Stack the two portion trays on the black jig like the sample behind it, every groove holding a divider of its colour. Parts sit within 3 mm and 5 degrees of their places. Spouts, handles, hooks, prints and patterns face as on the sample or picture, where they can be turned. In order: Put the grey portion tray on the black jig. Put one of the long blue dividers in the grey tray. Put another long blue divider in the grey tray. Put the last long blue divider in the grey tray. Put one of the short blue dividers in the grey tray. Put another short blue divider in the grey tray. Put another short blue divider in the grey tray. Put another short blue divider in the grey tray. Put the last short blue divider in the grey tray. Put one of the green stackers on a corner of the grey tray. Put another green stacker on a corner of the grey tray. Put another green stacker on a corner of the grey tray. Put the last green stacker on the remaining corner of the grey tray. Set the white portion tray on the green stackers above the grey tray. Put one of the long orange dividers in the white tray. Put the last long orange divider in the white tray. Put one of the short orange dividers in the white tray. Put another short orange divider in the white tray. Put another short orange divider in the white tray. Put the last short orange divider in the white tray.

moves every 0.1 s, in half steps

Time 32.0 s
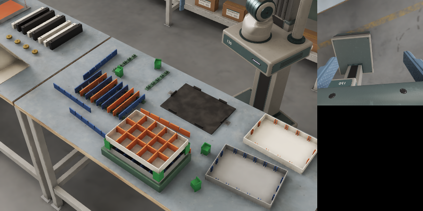C545 R512777702500600500443500582110e595689701

hold
B501500501
B502500505
B504500512
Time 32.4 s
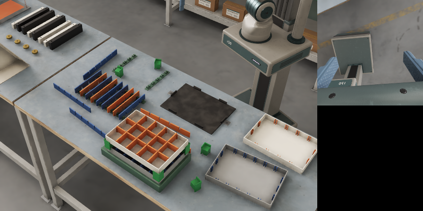C545 R511777701500600500442500582110e595689701

B506500519
B509500525
B511500529
B513500535
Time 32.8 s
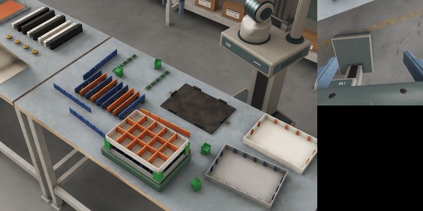C545 R510777690500600500436500577110e593689697

R501500498 B514501540
B516501546
B519501550
B521501554
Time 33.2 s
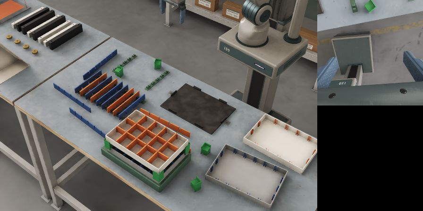C545 R509776669500600500427500568110e590689688

B522501559
R501500498 B523501564
B525502568
B527502572
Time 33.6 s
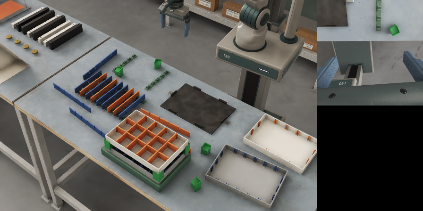C545 R512777641501600500415500553110e588689676

B528502575
B529502577
B530502581
B531503583
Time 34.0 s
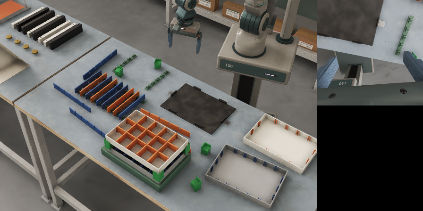C545 R522777609501600500405500533110e589689660

R501500498 B531503586
B532503587
B533503587
B533503588
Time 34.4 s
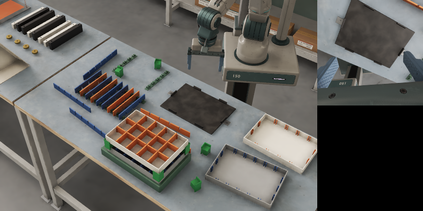C545 R542777576500600500400500508110e594689642

B533503589
B533503589
B533503589
B533503589
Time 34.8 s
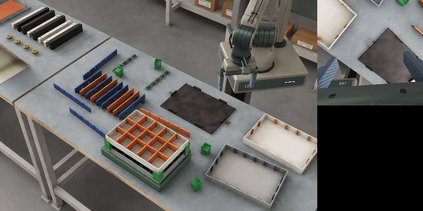C545 R571777549500600500402500482110e603689627

B533503588
B533503587
B532503585
B531503583
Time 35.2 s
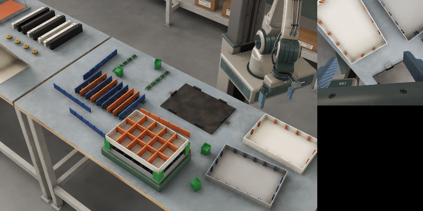C545 R604777530500600501410500457110e616689614

B530503580
B529503577
B528503574
B526503570
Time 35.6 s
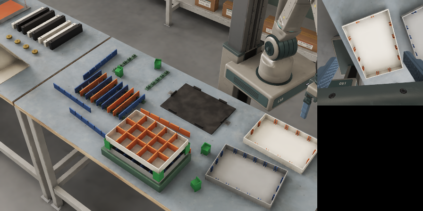C545 R637777522500600501421500438110e631689605

B525503567
B524503562
R498500499 B522503558
B520502553
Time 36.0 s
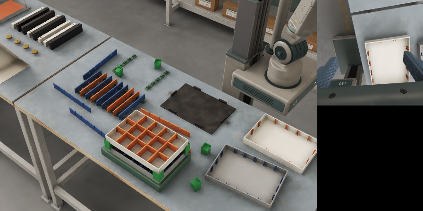C545 R665777520500600501434500425110e644689601

B518502549
B517502545
B515502540
B513502534
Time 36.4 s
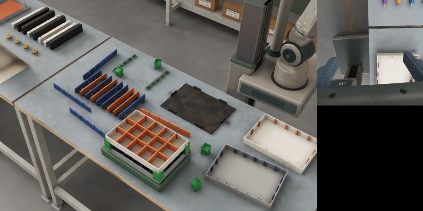C545 R685777522500600501444500417110e653689599

B511502528
B509502523
R498500499 B506502518
B504502513
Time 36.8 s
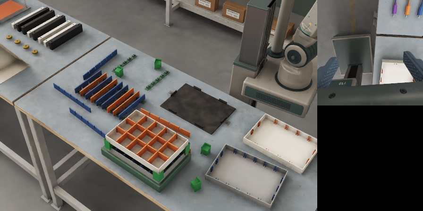C545 R694777523500600501450500414110e659689599

B502502509
B499502504
B493502501
B484502499
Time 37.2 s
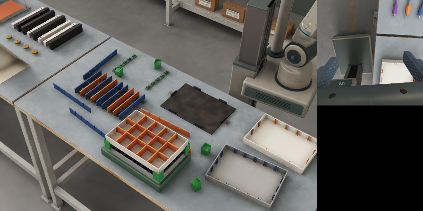C545 R692777524500600501449500414110e658689599

B475501501
B466501504
B458501505
B451500501
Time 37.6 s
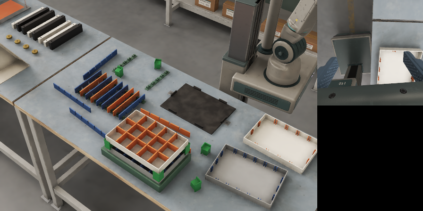C545 R677777530500600501447500415110e646689605

B444500500
B439500499
B434500495
B431499495
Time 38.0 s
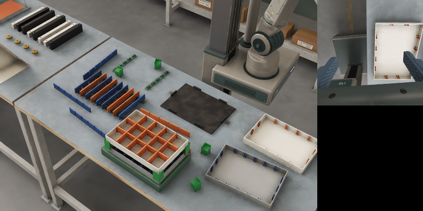C545 R652777543500600501445500417110e625689618

B428499493
B426499491
B426499488
B428499488
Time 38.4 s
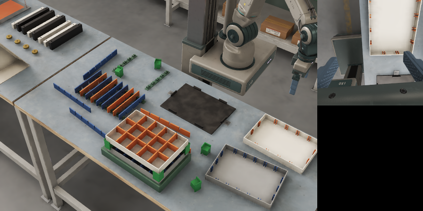C545 R624777559500600501442500418110e599689635

B430499487
B433499486
B438499486
B443499487
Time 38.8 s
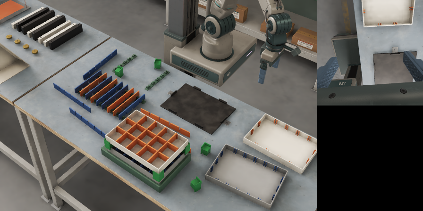C545 R598776573500600500440500420110e575689651

B450499487
R500500500 B457499489
B465499490
B473499492
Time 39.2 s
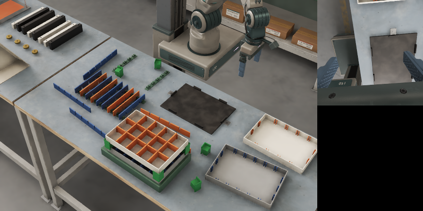C545 R582776583500600500438500422110e560689662

B482499493
B491499496
hold
hold
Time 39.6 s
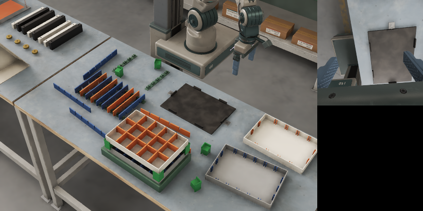C545 R578777584500600500437500422110e556689664

hold
hold
R499504493 B500500500
R501512480500498500490
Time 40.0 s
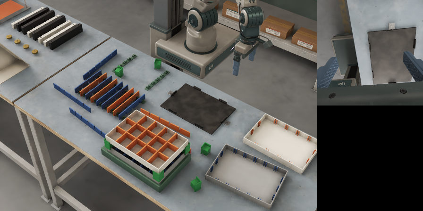C545 R579777583500600500437500422110e556689664

R503522463
R502532447500498500479
R505544430500496500500
R505552417500496500488
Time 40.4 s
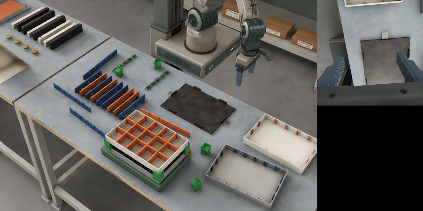C545 R580785571500600501439501421076e562693654

R504556410500496500500
R505556408497494501488
R505556408497494501500
R505556408498494499488
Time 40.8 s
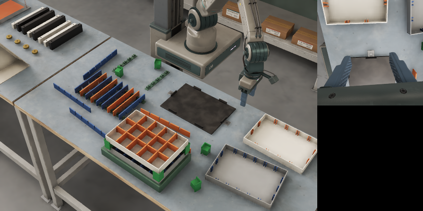C545 R581796553500600501442500419052e569703635

R505556408
R505556408498496499487
R505556408497494501500
R505556408497494501488
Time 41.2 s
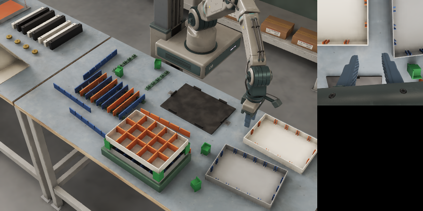C545 R582808533500600500445500417027e571718618

R507556409500496500500
R507556412498496499494
R505556426498496499500
R503554445498496499500
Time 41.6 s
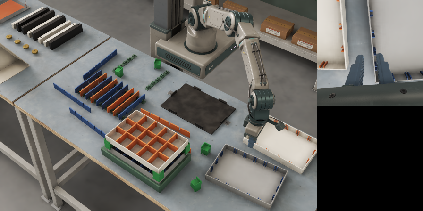C545 R583820517500600501447501415020e571739603

R502544470
R500532487
R499518497
R500508500
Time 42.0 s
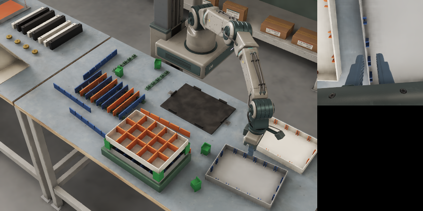C545 R584826514501600500448500415020e570747599

hold
R502500501
hold
hold
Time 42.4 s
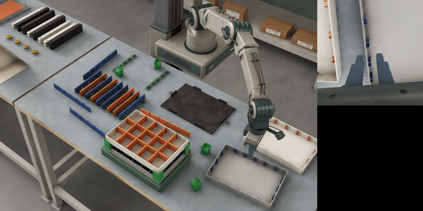C545 R584826514501600500448500415020e570747599

R501506503
R502514505
R502524510
R502532510
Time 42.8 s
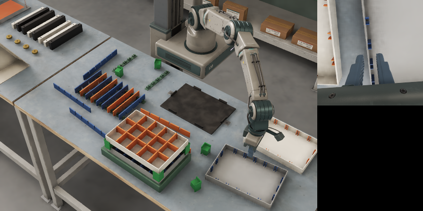C545 R584830516500600500448500415020e571747599

R501538507
R501538503
R499530502
R499522502
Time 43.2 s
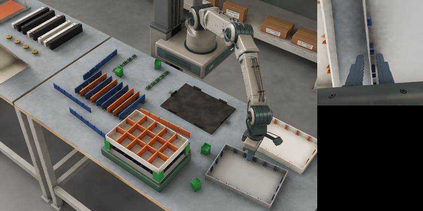C545 R584837516500600500448500415020e572749599

hold
hold
hold
R500500500500500500480
hold
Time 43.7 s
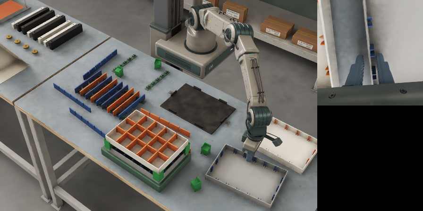C545 R584838516501600500448500415009e572749598

hold
hold
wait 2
R500490500
R500478500
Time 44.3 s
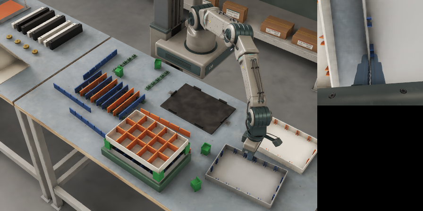C545 R584838516501600501448501415003e571749598

R500454500
R499436506
R497424519
R495426536
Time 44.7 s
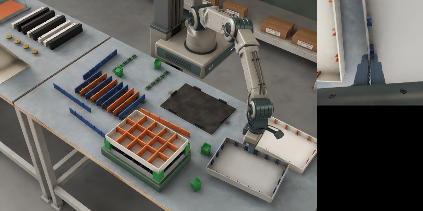C545 R584826518501600501448501415003e571742601

R493442557499502502500
R492462577499504502500
R492480581e510422559
R489492578498502499500e508434554
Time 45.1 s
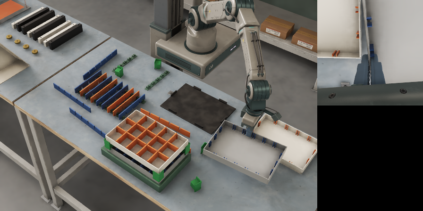C545 R582818532500600500446501416003e572725612

R486502583500504500500e501440555
R483504595e495438558
R478504603499504502500
R473504605
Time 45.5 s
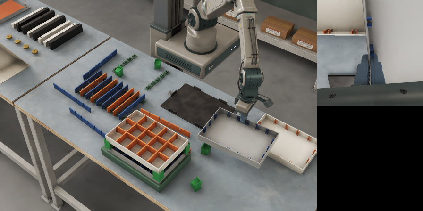C545 R578819551501600500444501417003e571712624

R468506605500504500500
R465506603500504500500
R461506601499504502500
R458506600499504502500
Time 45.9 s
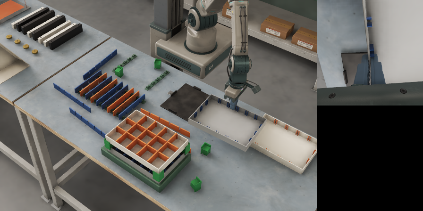C545 R571821572500600500442500419003e566702637

R451506599500504500500
R446506596500504500500
R442504594500504500500
R442504591499504502500
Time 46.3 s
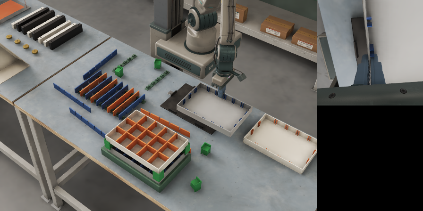C545 R560822592501600500440501420003e559695647

R443506585499504502500
R449508577
R461518559
R474528538499502502500
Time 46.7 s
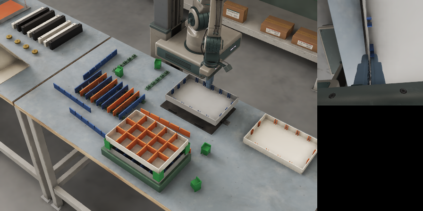C545 R549824608501600500438501421003e553691655

R486528518
R495522506
R498512499
R500506500
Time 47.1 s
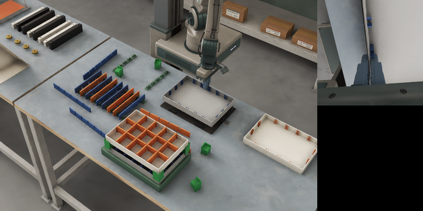C545 R547829610500600501438501422003e553693651

hold
R500498500
hold
hold
R499504497
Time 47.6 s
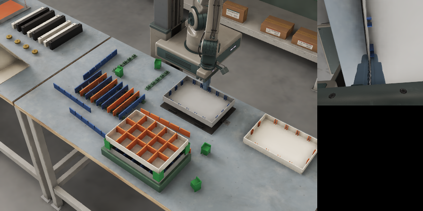C545 R547830610500600501438501422003e553693650

R497508496496500503500
R497512496
R498514499
R500514500
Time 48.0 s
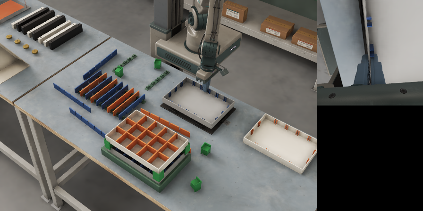C545 R547832610500600500437499422003e554694647

R500512500
R500510500
R500510500
R500508500
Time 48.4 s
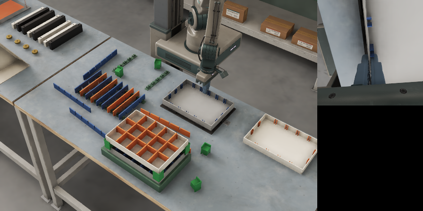C545 R547835610500600500437499422003e554695644

R500506500
hold
hold
R498498499
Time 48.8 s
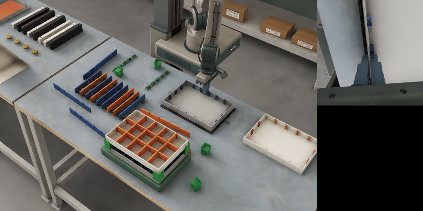C545 R547836610500600500438499422003e553696643

hold
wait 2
R500500500500500500516
hold
hold
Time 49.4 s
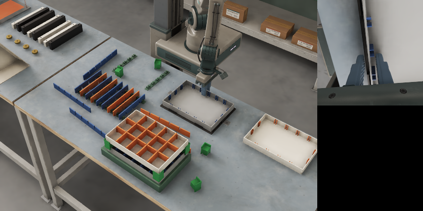C545 R547836610500600500437500422019e553696643

hold
hold
hold
R500490500
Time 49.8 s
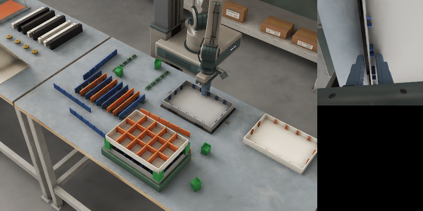C545 R547836610500600500437500422019e553696643

R500478500
R498458499
R495446497
R480448492
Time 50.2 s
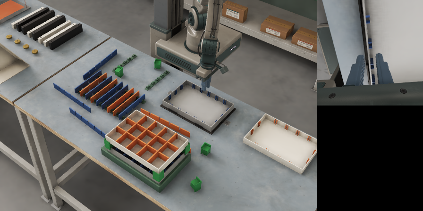C545 R546827609500600499438499422019e553692652

R461462484
R435478473
R415492468
R404498464500502500500
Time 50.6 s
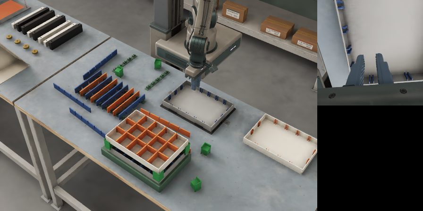C545 R532823604500600500437500422019e548692653

R400498462e476516454
R399498461500502500500e475518453
R399498461e468522452
R397498460501502503500e462524456
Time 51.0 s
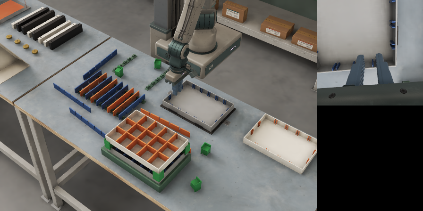C545 R511823595500600500436500423019e543695643

R397498460e459526457
R399498459500502500500e457528457
R399498459
R399498461500502500500
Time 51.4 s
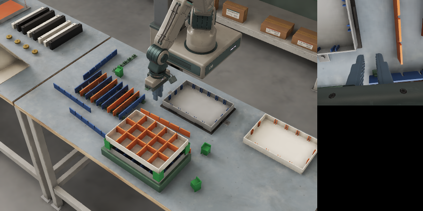C545 R490822586501600500436501424019e534701634

R399498461
R399498461499502502500
R399498459499502502500
R401498460
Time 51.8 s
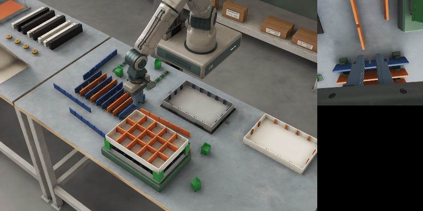C545 R469822577500600500434500424019e523709626

R399498461500502500500
R399498461500504500500
R399498461
R401498460
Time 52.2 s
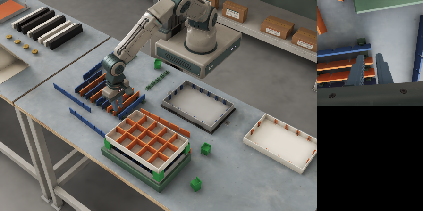C545 R448821569501600501433501426019e510721619

R401498460499502502500
R401498460
R408498464
R425508470
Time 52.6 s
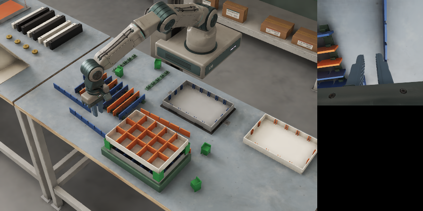C545 R429821561500600501432501426019e496738615

R447518477
R470526484
R488526494500502500500
R496518498
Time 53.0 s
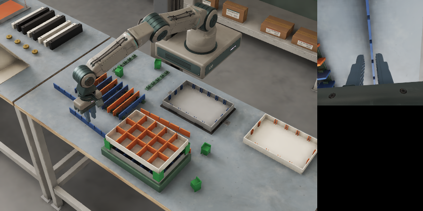C545 R423827558501600501432501427019e489750614

R500508500
R500502500
hold
hold
R499510497
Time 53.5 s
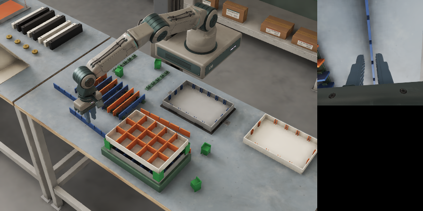C545 R423827558500600501432501427019e489750614

R500522496
R501536494
R500542496
R501538498
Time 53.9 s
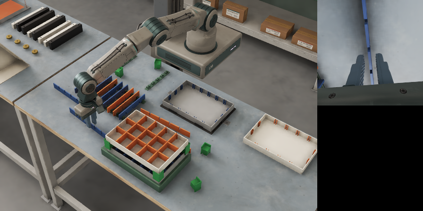C545 R423835557501600501432501427019e488754613

R500530500
R500514500
hold
hold
R500500500500500500481
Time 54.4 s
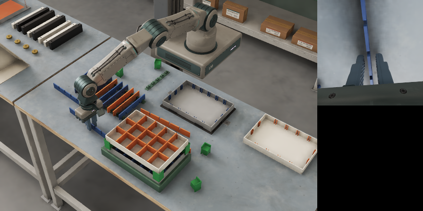C545 R423838557500600501432501427019e487756613

hold
hold
hold
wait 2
R501490503
